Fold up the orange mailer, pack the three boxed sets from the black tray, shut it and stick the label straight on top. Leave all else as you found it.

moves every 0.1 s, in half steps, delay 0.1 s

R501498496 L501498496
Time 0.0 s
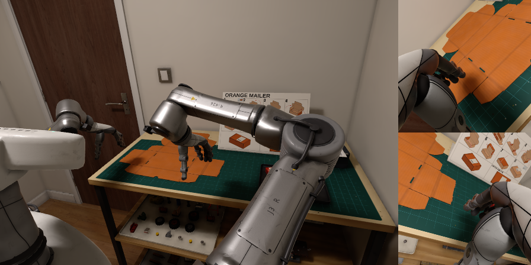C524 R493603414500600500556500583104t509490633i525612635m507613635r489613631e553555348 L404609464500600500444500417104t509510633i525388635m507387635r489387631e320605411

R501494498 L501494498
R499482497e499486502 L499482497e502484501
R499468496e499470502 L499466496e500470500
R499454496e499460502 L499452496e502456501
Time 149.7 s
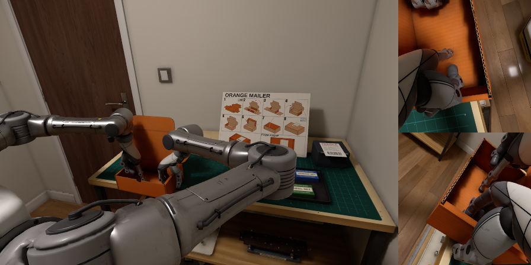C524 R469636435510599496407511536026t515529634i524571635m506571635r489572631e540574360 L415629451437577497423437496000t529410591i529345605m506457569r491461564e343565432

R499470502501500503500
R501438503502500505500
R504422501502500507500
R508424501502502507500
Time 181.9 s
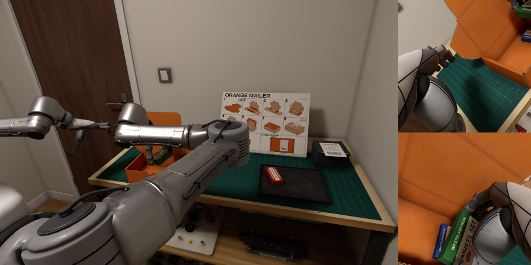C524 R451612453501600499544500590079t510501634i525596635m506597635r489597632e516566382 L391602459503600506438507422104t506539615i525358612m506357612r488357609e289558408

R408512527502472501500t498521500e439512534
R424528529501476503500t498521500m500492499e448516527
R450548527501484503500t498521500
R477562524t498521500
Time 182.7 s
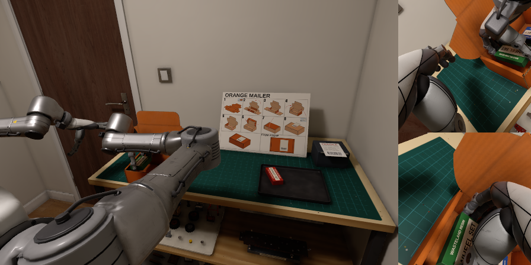C524 R432624462499600494525506597085t508487632i525588636m506589635r489595632e500574390 L391600457503600507438507422104t506539615i525358612m506357612r488357609e289558408

R503506510500500500500t503536502r500498500
R506490508503500499500t503540503r500497500
R504492506t501522500i500497500
Rt500514497i500490498m500490499r500498500
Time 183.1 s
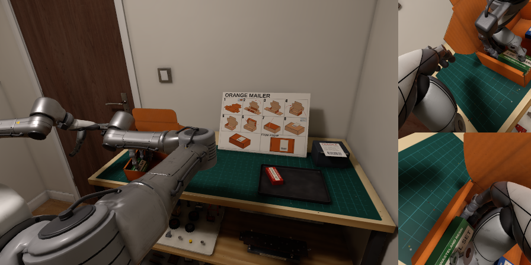C524 R432627465498599490524510597049t514521634i524584636m506588635r489592632e499574390 L391603460503600506438506422104t506539615i525358612m506357612r489357609e289559408

Rt500513497i500488498m500488499r500498500
R504496495504502499500t500514497i499488498m500488499r500497500
R502502501t500511498i499490499m500491499
R502502501t498492502i501504501m500501501r500498500
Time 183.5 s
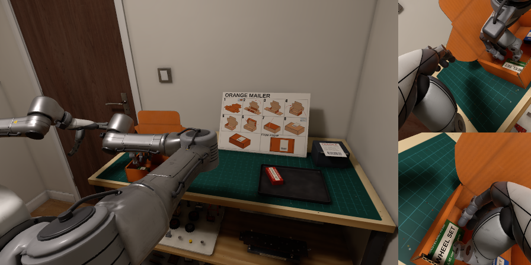C524 R432626464499600493525507597022t516535631i524571633m506575634r489589632e500575390 L391601459503600507438507422104t506539615i525358612m506357612r489357609e289558408

Rt499493503i501503502m500500502r500495500
Rt499495503i501501502m500498502
Rt500501501i500498501r500495500
Rt501504500i500495500m500494500r500495500
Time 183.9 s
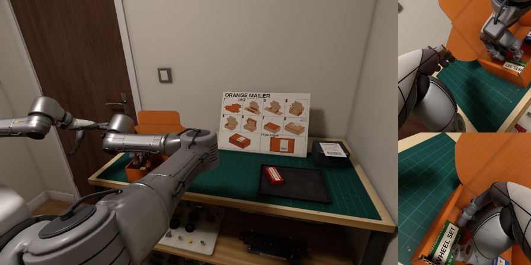C524 R432626464499600494525506597027t515529634i525572636m506573636r489584632e500575390 L391601459503600507438507422104t506539615i525358612m506357612r489357609e289558408

Rt501505500i500494500m500494500r500495500
Rm500494500r500494500
Ri500495500m500494500r500494500 L501498496
Rt501504500i500494500m500494500r500494500
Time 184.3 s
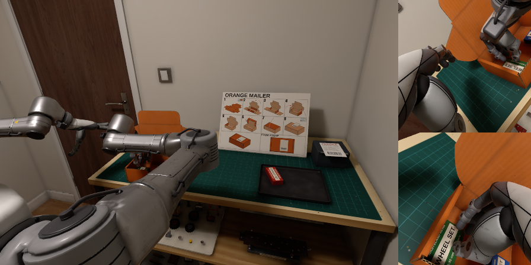C524 R432626464499600494525507597016t516534634i525566636m506566636r489577632e500575390 L391602459503600506438507422104t506539615i525358612m506357612r489357609e289558408

Ri500494500m500494500r500494500
Rt501504500i500494500m500494500r500494500
Rt501504500i500494499m500494499r500494500
Rt501504500i500494500m500494499r499494500
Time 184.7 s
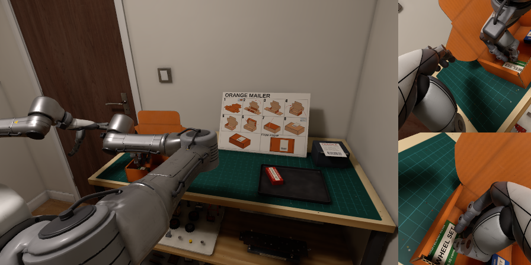C524 R432626464499600494525507597005t516538634i525559636m506559636r489570632e500575390 L391602459503600506438507422104t506539615i525358612m506357612r489357609e289558408

Rt501504500r499494500
R501480496t500497500i500507500m500508500r500497500e499482502
R501448496t499493500i500512500m500513500r500502500
R510428484t498489500i500518501m500515500r500507500
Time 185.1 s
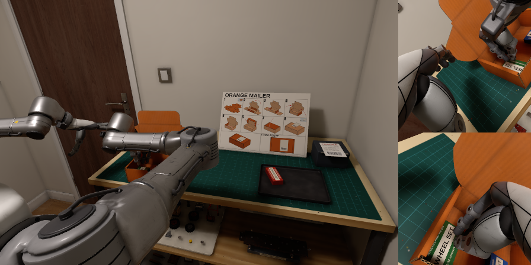C524 R432621464499600494525506597008t516538634i525562635m506562635r489565632e501571390 L391602459503600506438507422104t506539615i525358612m506357612r489357609e289558408

R526428467t498488500i500513500m500513500r500510500
R552442455500498500500t498488500i500511500m500512501r500511500
R577466455500496500500t498489500i500510499m500511500r500512500
R596486461500496500500t498489500i500511500m500511500r500512500e585494449
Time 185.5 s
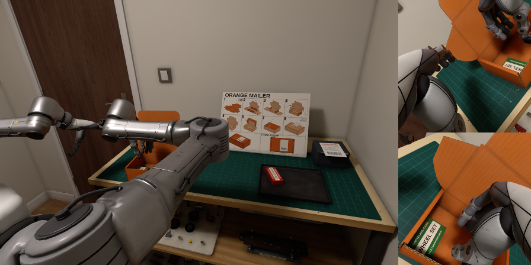C524 R442609456499600495524505597038t514524634i525578636m506578636r489578632e512565385 L391602459503600506438507422104t506539615i525358612m506357612r489357609e289558408

R602496468500494500500t498489500i500511500m500511500r500511500e586496443
R605498471500494500500t498489500i500511500m500511500r500511500e580500441
R605502473500494500500t498489500i500511500m500511500r500511500e578498434
R605500473500492500500t498489500i500511500m500511500r500511499e572496432
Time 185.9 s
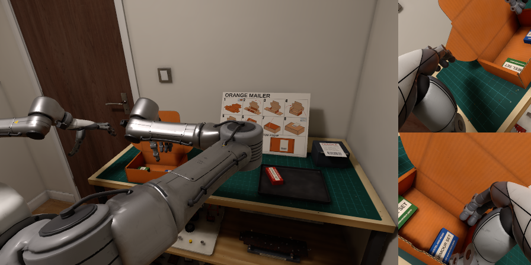C524 R464609451499600496520504598065t512511634i525592636m507591635r488592632e530565372 L391602459503600506438507422104t506539615i525358612m506357612r489357609e289558407

R605500473500492500500t498488499i500511500m500512500r500511499
R604498475502494501500t498488499i500511499m500512500r500511500
R604502475502494501500t498488500i500511500m500511500r500510500
R605504477501494498500t499491499i500506500m500509500r500509500
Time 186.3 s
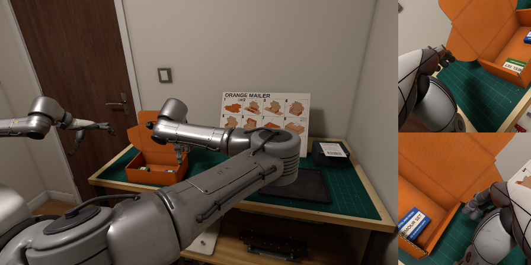C524 R486610445499600497514503599095t510496634i525606636m507606636r488606632e544564355 L391602459503600506438507422104t506539615i525358612m506357612r489357609e289558407

R606504482501494498500i500505500e545488433
R605506486502494501500
R604508487502494501500t500499500
R604508492503494499500
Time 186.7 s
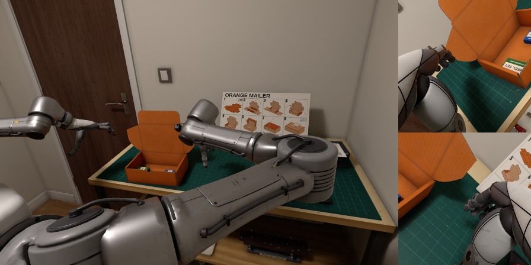C524 R508611443500600498509502600104t509491633i525611635m507611636r488612631e552562341 L391602459503600506438507422104t506539615i525358612m506357612r489357609e289558408

R606510494503492499500
R605512496503492499500
R605512496502494501500
R602512498504494501500e509496474
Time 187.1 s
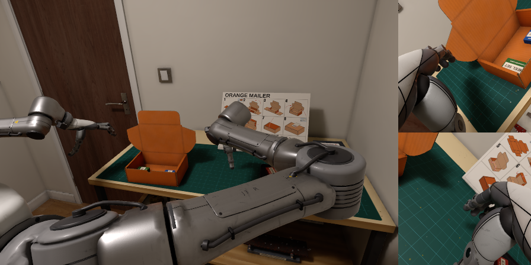C524 R531614442500600499503501600104t509491633i525611635m507611635r488612631e556562331 L391602459503600506438507422104t506539615i525358612m506357612r489357609e289558408

R602512498504494499500e507494481 Le503500503
R604512498503494499500
R605514496503494499500
R604512498503494499500
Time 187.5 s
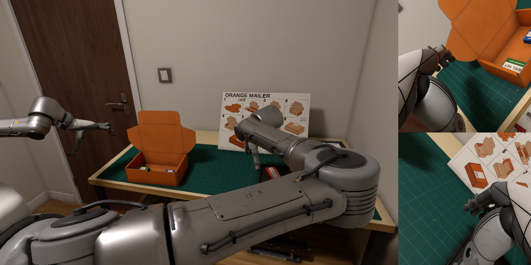C524 R554617442499600501498499600104t509491633i525611635m507611635r488612631e557561328 L391602459503600507438507422104t506539615i525358612m506357612r489357609e289558408

R602512498503494499500
R579508498503494499500
R537502496
hold
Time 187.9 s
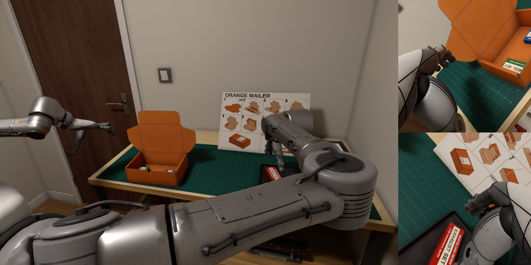C524 R570620442499600502494498600104t509491633i525611635m507611635r488612631e557563329 L392602459503600507438507422104t506539615i525358612m506357612r489357609e289558408

hold
hold
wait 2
R496498499
R496498499
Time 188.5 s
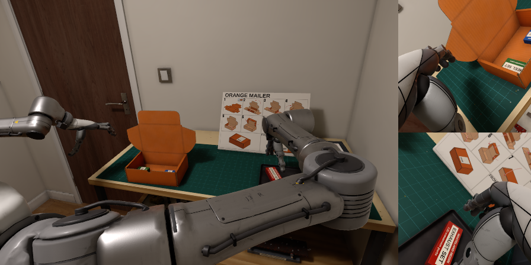C524 R570619442500600502494498600104t509491633i525611635m507611635r488612631e557563329 L392602459503600506438507422104t506539615i525358612m506357612r489357609e289558408

hold
hold
R497530508500502500500
R495558515498504499500
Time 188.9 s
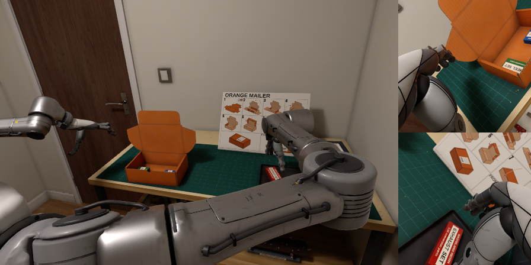C524 R570621443500600502495498600104t509491633i525611635m507611635r488612631e556564330 L391601459503600507438507422104t506539615i525358612m506357612r489357609e289558408

R495566515498504499500
R497556508
R498550499e494522511
R499542497
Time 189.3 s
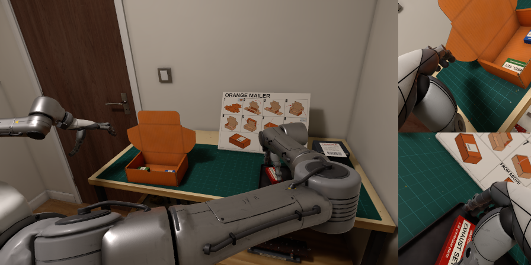C524 R569635445500600501497499600104t509491633i525611635m507611635r488612631e555571333 L392602459503600506438507422104t506539615i525358612m506357612r489357609e289558408

R500522500
hold
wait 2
Rt500502500i500498500m500499500r500498500
Rt501505500i500495500m500495500r500495500
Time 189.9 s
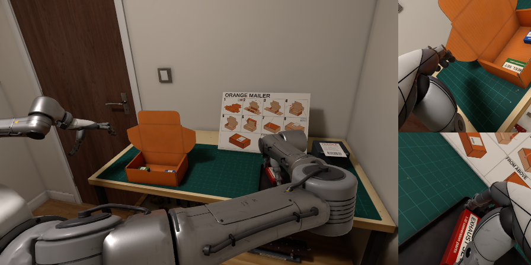C524 R569638445500600501497499600104t509491633i525611635m507611635r488612631e555572334 L391601459503600507438507422104t506539615i525358612m506357612r489357609e289558408

Rt501505500i500495500r500495500
Rt501505500i500495500m500495500r500495500
Rt501505500i500495500m500495500r500495500
Rt500501500i500499500m500495500r500495500
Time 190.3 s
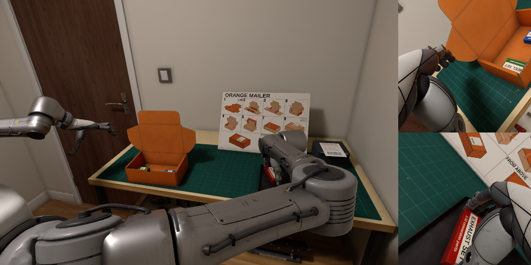C524 R569638445500600501497499600094t510496633i525605635m506607635r488606631e555572334 L391602459503600506438507422104t506539615i525358612m506357612r489357609e289558408

Rm500495500r500499500
Rt500503500i500498500m500499500r500499500
Rt501513502i500494501m500499501r500498500
Rt501521501i499490501m500496500
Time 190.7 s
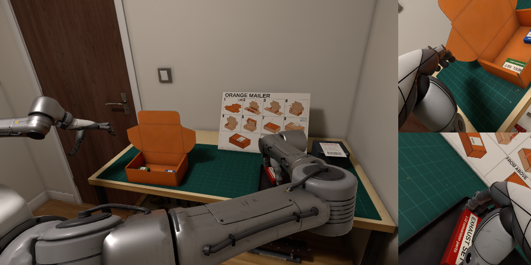C524 R569638445500600501497499600091t510497633i525604635m506605635r488604631e555572334 L391601459503600507438507422104t506539615i525358612m506357612r489357609e289558408

Rt501526501i499487501m500494500r500496501
Rt501524501m500493500r500495501
Rt501523500i499486501
Rt501523500r500496500
Rt501523500
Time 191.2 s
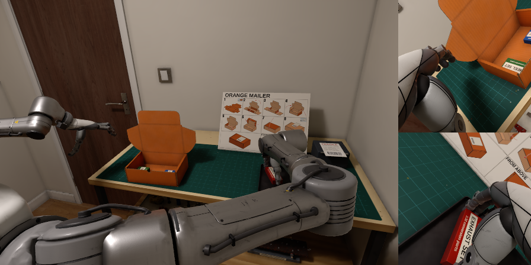C524 R569638445500600501497499600089t510499633i525603635m506604635r488604631e555572334 L391602459503600506438507422104t506539615i525358612m506357612r489357609e289558408

R497492497t500523500
R497454497t500523501r501496501
R497410497t500523501r501495501
R489388496500502500500t500523501
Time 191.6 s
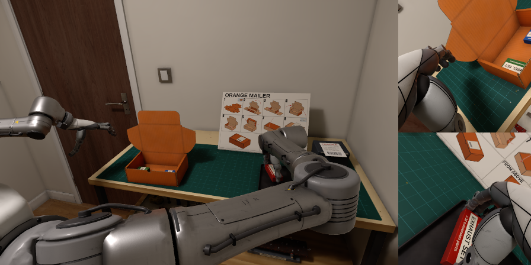C524 R569629445500600502497498600089t510499634i525603635m507604635r489604631e555568333 L392602459503600506438507422104t506539615i525358612m506357612r489357609e289558408

R472394496500502500500t500523500r500497500
R442420497500504500500t500523500e501458496
R412452497500506500500t500523500
R395476497500506500500t500523500r500496500
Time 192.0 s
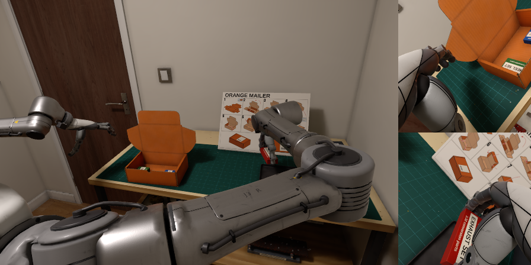C524 R558612445501600502500498600089t510499633i525603635m507604635r489604631e556559330 L391601459503600506438507422104t506539615i525358612m506357612r489357609e289558408

R389490497499506502500t500523501
R387494497499506502500t500523501
R387496497499506502500t500523501
R387496497500506500500t500523500r500495501
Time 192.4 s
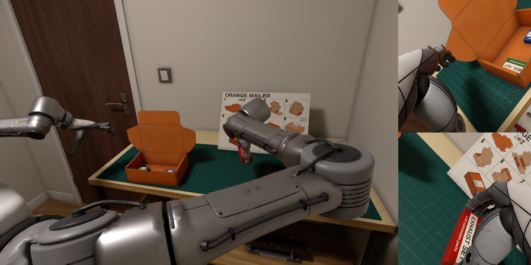C524 R534611444500600502505498600089t510498634i525603635m507604635r488604631e556560331 L391602459503600506438507422104t506539615i525358612m506357612r489357609e289558408

R388496499500506500500t500523500
R387496501499508502500t500523500e481506548
R387496501499508502500t500523500r501496500e476506555
R388498505498506499500t500523501r501497500
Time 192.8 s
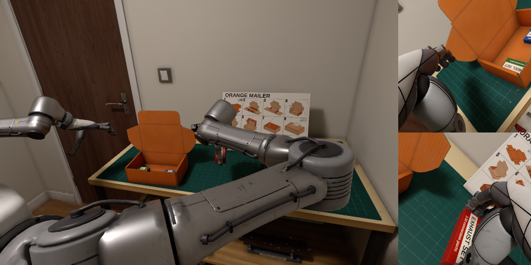C524 R510610445500600502511498599089t510499633i525603635m507604635r488603631e552562340 L391602459503600506438507422104t506539615i525358612m506357612r489357609e289558408

R390498512498506499500t500523501
R390500519499506502500t500523501r500496500
R391500521499506502500t499522500r500497500
R393500526500506500500t499522500m500492500r500497500e439514583
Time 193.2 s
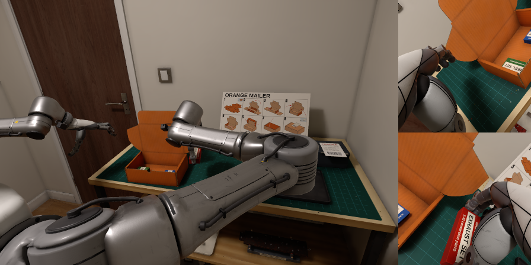C524 R487611449500600501516499599089t510499634i525603635m507605635r489599631e543565356 L391602459503600506438507422104t506539615i525358612m506357612r489357609e289558408

R394500531500506500500t499522500r500497500e433508583
R395502533500506500500t499522500r500497500e428510579
R397504534500506500500t499522500r500498500e423510575
R398500537502506501500t499522500r500501500e415506574
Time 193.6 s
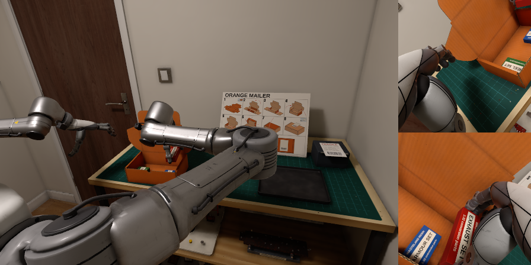C524 R464611456500600500521500598089t510499634i525603635m507605635r489596631e528567373 L391602459503600506438507422104t506539615i525358612m506357612r489357609e289558408

R403506534502504501500t499522500r500502500e416512564
R427520534502502501500t499522500e430518548
R453536530t499522500i500487501r500500501e446522534
R476548521t499522500r500499500
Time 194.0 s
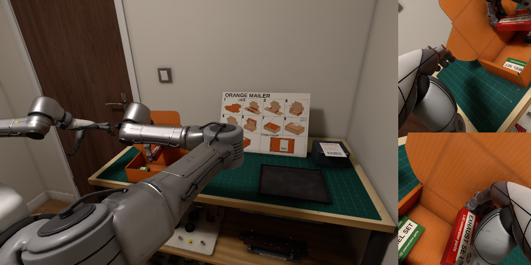C524 R448616464500600500523500597089t510499633i525603635m507605635r489598631e514570384 L391602459503600506438507422104t506539615i525358612m506357612r489357609e289558408

R490554511502500501500t499522500m499492500r500497500
R498556506t499522500r500498500
R502558501t499522500r500501500
R501552496t499522500r500503500
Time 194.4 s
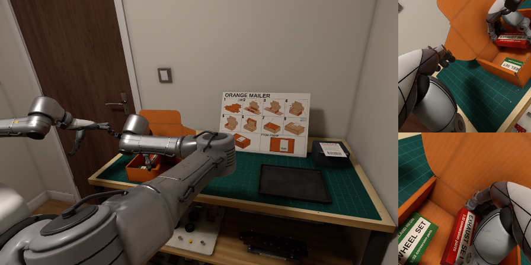C524 R446628466500600501523499597089t510499633i526603635m507605635r489596632e511577384 L391602459503600507438507422104t506539615i525358612m506357612r489357609e289558408

R501544496t499522500r500502500
R501538496t499522500r500499500
R501534496t499522500e494518500
R503520497t499522501r500498500e495506502
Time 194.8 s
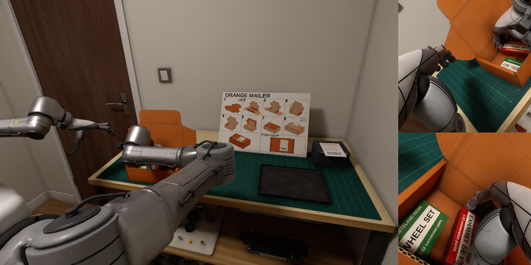C524 R446637466500600501523499597089t510499633i526603635m507605635r489597632e510583383 L391602459503600506438507422104t506539615i525358612m506357612r489357609e289558408

R503504497500502500500t499522501r500501500
Rt499522500
R501498498500500500500t499522500
R501498498t499517501i499490501m500494500r500499500
R501496498502500501500t500506501i500497501m500498500r500499500
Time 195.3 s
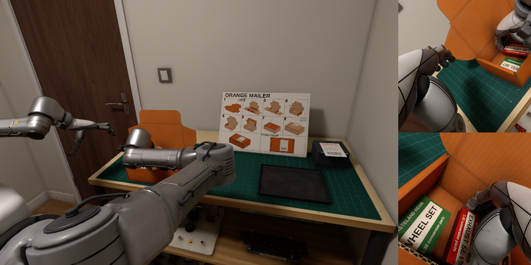C524 R446638466500600501524499597089t510499633i526603635m507605635r489597632e510583383 L391602459503600506438507422104t506539615i525358612m506357612r489357609e289558408

R501496498503500499500t500499500i500501500m500501500
R501496496503500499500r500501500
R501496498504500499500i500501500m500501500r500502500
R501496498t500500501m500501500
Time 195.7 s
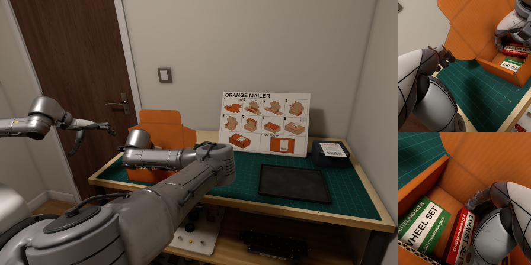C524 R446637466501600503524497597093t510497633i526605635m507606635r489597632e510583383 L391602459503600506438507422104t506539615i525358612m506357612r489357609e289558408

R501494496504500499500t500499500i500501500m500502500r500503500
R501480496509500499500i500501500r500502500
R501466496514500496500
R502450494514500496500m500499500
